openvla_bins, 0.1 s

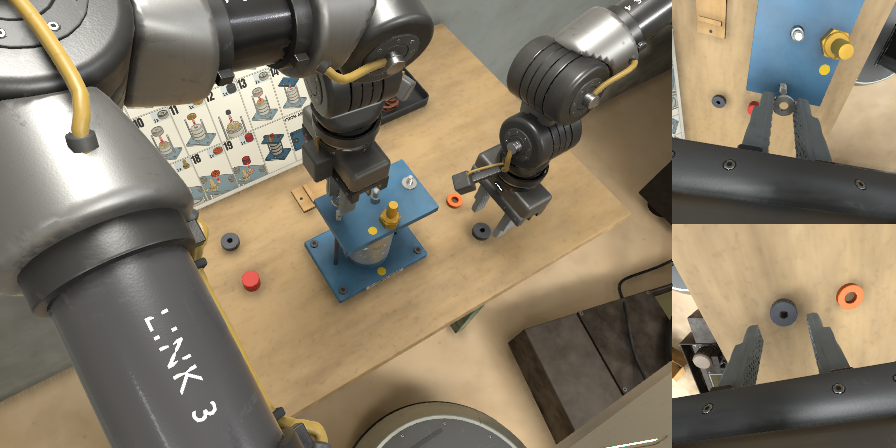R 250 -11 794, -3 49 87, -50 -76 41, 44. L 6 -36 618, -3 49 87, 51 76 -41, 21. Camera 739, 3 -49 -87

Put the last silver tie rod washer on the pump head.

128 129 130 128 128 128 101 128 130 132 128 128 128 24
